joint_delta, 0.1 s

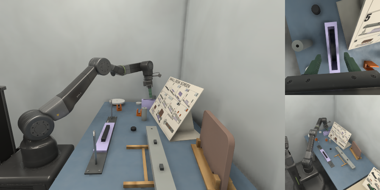R joints -46 61 23 -7 90 49, 640 467 113, 15 -1 -99, -5 -100 0, 60. Torso joints 257. Base. Camera 507 -652 405, 6 97 -25, 100 -6 3

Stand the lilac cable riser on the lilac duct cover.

R503508504496486500500 B500500500
